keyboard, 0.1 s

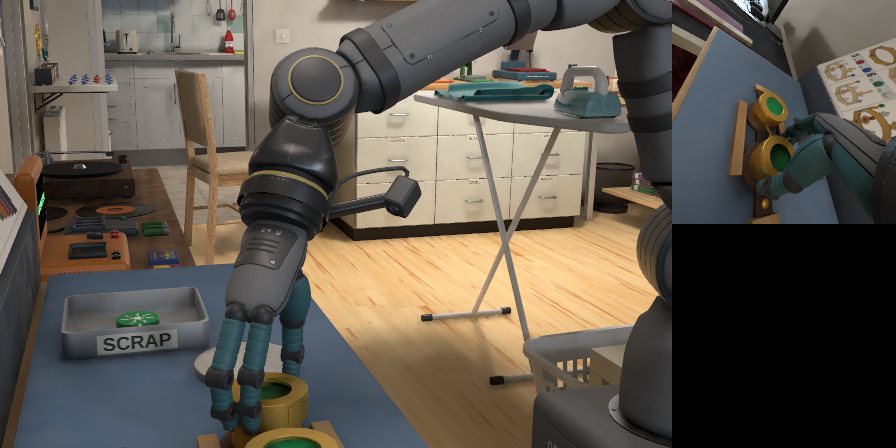R -45 243 534, 0 100 2, -37 2 -93, 61, tips 12 3 105, 18 76 105, 3 76 105. Camera 306, 0 23 97, 100 -1 0

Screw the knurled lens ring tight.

> q12 x1
